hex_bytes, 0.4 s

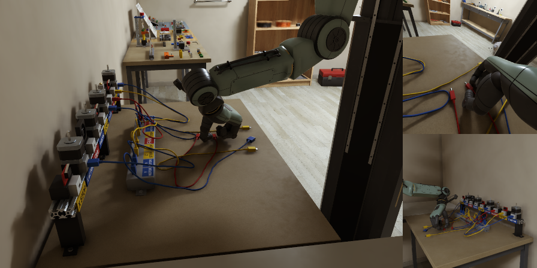R 35 431 872, -20 94 28, 80 0 60, 9, tips 22 36 129, 24 76 130, 8 53 90, -13 48 80. Base. Camera 434, 0 43 90, 100 1 0

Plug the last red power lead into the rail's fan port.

7EF808835800800800FE68008228008107A1803800800800800800800800800800
